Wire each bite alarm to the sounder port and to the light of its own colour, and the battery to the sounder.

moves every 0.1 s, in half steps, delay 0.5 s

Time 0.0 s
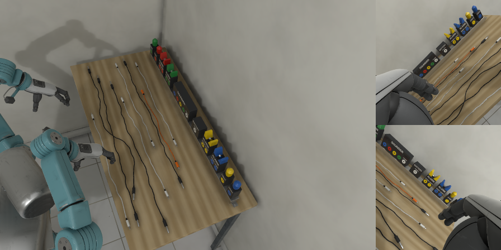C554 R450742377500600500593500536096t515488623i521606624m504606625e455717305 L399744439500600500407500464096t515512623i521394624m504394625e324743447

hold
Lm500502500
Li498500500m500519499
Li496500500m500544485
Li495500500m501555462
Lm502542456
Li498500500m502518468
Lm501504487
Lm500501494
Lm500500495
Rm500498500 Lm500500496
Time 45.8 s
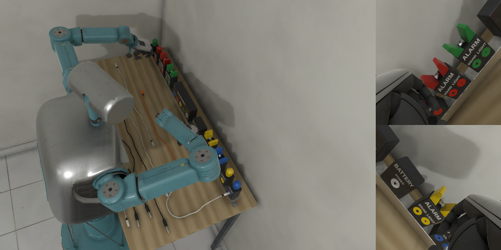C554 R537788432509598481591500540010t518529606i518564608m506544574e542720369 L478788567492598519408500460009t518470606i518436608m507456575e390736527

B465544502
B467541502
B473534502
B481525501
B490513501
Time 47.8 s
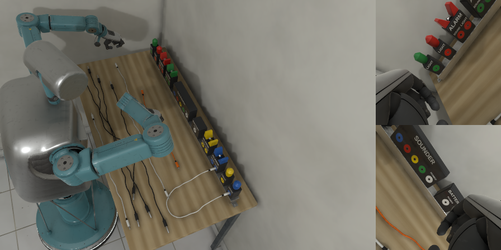C554 R497793454509598481591500542010t518529606i518564608m506544574e504722392 L436793588492598519409500459009t518470606i518436608m507456575e350736548

R500550498 L500550500
R500534500t500503500i500497500 L498534500t500497500i500503500
R500524500t499505500i500495500 L498524500t500495500i500505500
R500518500i500495500e500524496 L500518500
R500510500t500503500i501495500 L502510500i501505500
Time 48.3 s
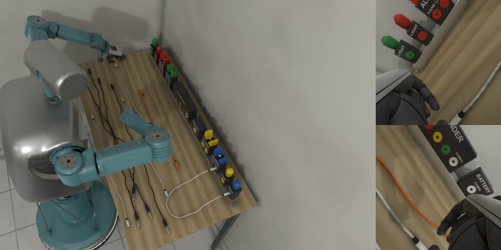C554 R498820454508598481591500541010t518529606i518564608m506544574e504739396 L437820588491598519409499459009t518470606i518436608m507456575e356741551

Ri500495500 Li501505500
Rt500502500i500495500 Lt500499500
Rt500502500i500496501 Lt500498500i500504501
R498506498t500500499i500499500 Lt500500499i500501499m500500499
Rt501505497i501495497m500500498 Lt501495497i501505497m500500497
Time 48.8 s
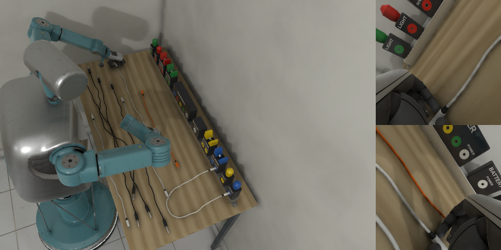C554 R498828454509598481591500541003t517533606i518560608m507544574e504748396 L437828589491598519409500459003t518466606i518440607m507456575e359744552

Rt501510494i502491494m500500497 Lt501490494i502509494
Rt501511494i502490494m500500497 Lt501489494i502510495m500500497
Rt501511494i502489494m500500497 Lt501489495i502511495m500500497
R498502498t501511495m500500497 Lm500500497
R498496500m500500497 L498496498i501511494m500500497
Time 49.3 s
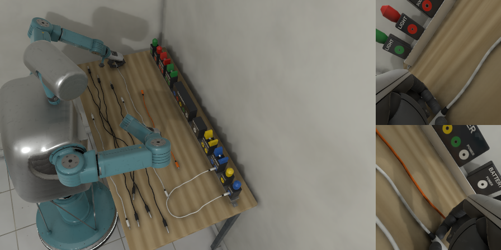C554 R498828454509598481591499541000t517535606i519556607m507544574e504749396 L437828588492598519409500459000t517465606i519444607m507456574e359744552

R498490500m500500497 L498490498m500500497
R500482500 L500482500
R500476500t503506497i498492495m500500497 L502474498t502493497i499508495m500500497
R496468508500496500500t502502499i497495497m500500497 L507464490500506502500t502497499i498505497m500500497
R493460518502488500500 L513454479500516504500m500500497
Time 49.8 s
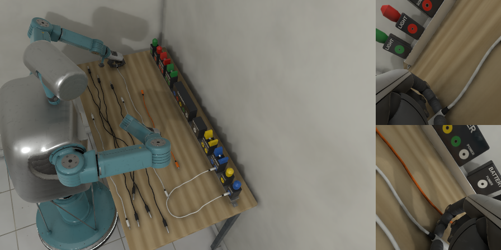C554 R498828454509598481591499541000t517537604i522555607m507544569e504749395 L437827589492598519409500459000t518463605i520445607m507456569e359744552

R490450535504474500500m500501498 L524438465500534508500m500499498
R487442545506462500500e502456498 L533430452503550514500
R487444551508456500500e502456496 L539430448503560516500t501495498m500499499
R487450553510454499500e502464492 L541436448503562516500t501494497i501506496
R489456555510454499500e501472490 L543442447503564516500t501492496i501508495
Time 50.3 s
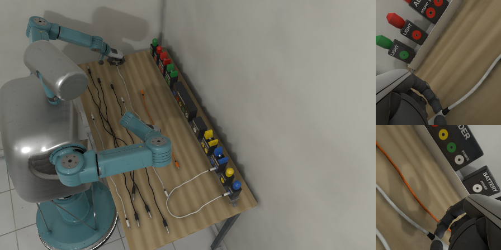C554 R497822455509598481590500543000t518536605i520555607m507544564e505746395 L438821587491598519408499462000t518464606i520445608m507456565e357742551

R491460555508456500500 L543446449503564516500t501494497i501507496
R491462555508456500500 L543448449501562516500t500495498i501505497
R491466555508454502500 L543452449503562516500t500496498
R493466554510454501500 L543452449503562516500
R493468556510454499500t501505498e498482502 L545452449503562516500e579504509
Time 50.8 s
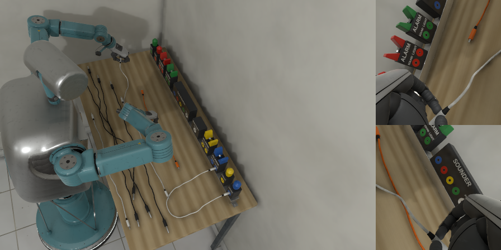C554 R494808468515599492569495572000t518536605i519555607m507545563e505736394 L447803575490596527401488508000t518464606i519445608m507455563e358741551

R491470559510454499500t501504499 L547454449503562518500e591498507
R492470563508454500500 L549454447503562518500
R494470568508454500500t501505498i501494497 L555452443503560516500
R496470570510456499500t501507497i501493496 L559452440503558514500
R498474570508462500500t501508496i502492495 L559456444503550514500
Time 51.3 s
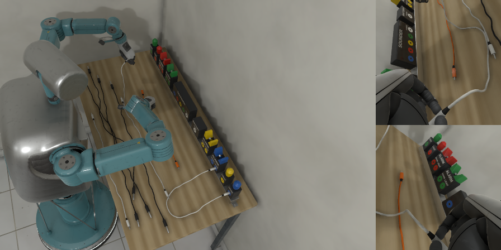C554 R492798483515599506534489593000t518536605i519555607m507545563e505732393 L459790561494594534424474560000t518464606i519445607m507455563e373745555

R504480564508470500500t501509496i502491494 L555464453503540512500t500495498i501506496
R507490546t501510495i502490493 L542478469502522506500t501493497i502507495
R508498526502494500500t501511495i502489493 L529490484t501492497i502508495
R503500512t501510496i501489494 L514498495t501493497
Rt501505498i500493496m500500499 Lt500496499i500505497
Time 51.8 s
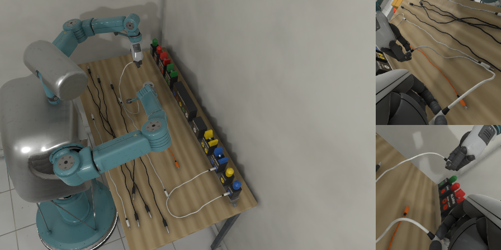C554 R490790501511598519494482598000t518536606i519555607m507545563e502727400 L473777547501593538471464589000t518464606i519445607m507455563e399743554

Rt501504499i501494497
hold
Ri501494496
hold
R502500500
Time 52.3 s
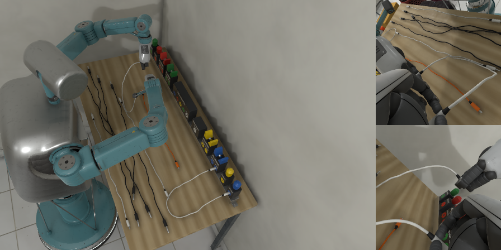C554 R492788510509597522484480597000t518536606i519555608m507545563e499730407 L481773541502592539485462591000t518464606i520445607m507455563e414741550

hold
R502500500
hold
hold
hold
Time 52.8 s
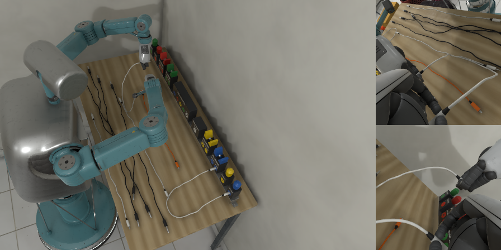C554 R492788510509597522484479597000t518536606i519555608m507545562e499730407 L481773541502592539485462591000t518464606i519445608m507455563e414741550

B504501504
B514506515
B528513530
B540520543
B547524551
B549524554
B546522550
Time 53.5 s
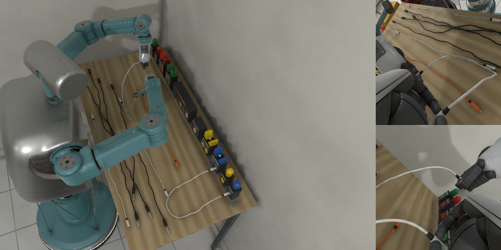C554 R492788511509597522483479596000t518536606i519555608m507545562e499730407 L481773542502592539484462591000t518464606i519445608m507455563e413741550

B537518541
L500498498 B525513528
B511506512
hold
hold
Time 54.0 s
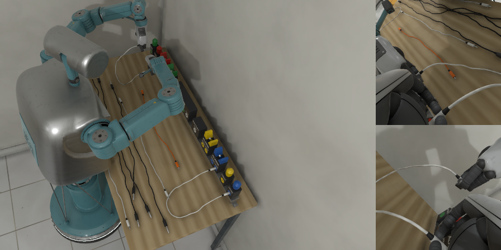C554 R489788549505597523467480592000t518536606i519555608m507545562e514730444 L473773577495592539468462587000t518464606i519445608m507455563e406741571

hold
hold
hold
hold
R504520502 L506520502
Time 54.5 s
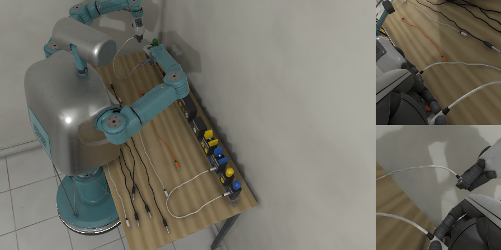C554 R486788563503597524460480590000t518536606i519555608m507545562e519730465 L468773590493592538462462584000t518464606i519445608m507455563e401741582

R510544505 L512544505500502500500
R519570509500498500500 L519570509498504502500
R525584511500496500500 L525584511498506502500
R525586511 L527586510498506502500
R525576513502498500500i501493495m500500501e488562507 L527578512500506500500i501506496
